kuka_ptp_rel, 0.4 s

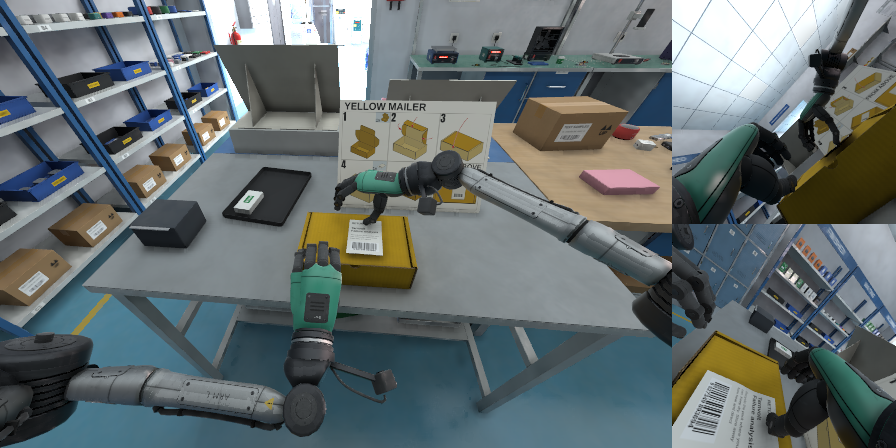R joints 77 31 -74 75 119 -44 -55, 590 19 104, 9 40 -91, 22 88 41, 60, tips 15 10 124, 21 84 125, 4 85 125, -12 85 122, -28 87 109. L joints 46 40 -93 128 -65 -94 84, 432 60 110, 89 13 -43, -44 8 -89, 22, tips 15 -28 124, 21 -65 125, 4 -65 125, -13 -65 121, -28 -68 109. Torso joints 237. Base. Head 6 35. Camera 143 9 475, 74 8 -67, 10 -99 -1

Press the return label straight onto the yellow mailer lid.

R: GRIP(66.4)
R: SET_thumb({thumb_x 0.8, thumb_y 2.6, thumb_z -0.2})
L: PTP_REL {A1 0.89, A2 3.47, A3 -0.88, A4 1.60, A5 0.22, A6 0.82, A7 3.11}
L: GRIP(22.1)
